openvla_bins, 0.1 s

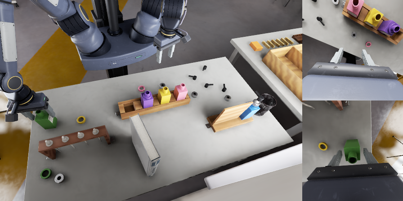R -449 62 667, -5 56 83, -98 14 -15, 69. L 62 -201 746, -5 56 83, -78 49 -38, 59. Base. Camera 693, 5 -56 -83

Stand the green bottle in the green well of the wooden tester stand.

128 128 128 128 128 128 97 128 128 128 128 128 128 136 128 128 128
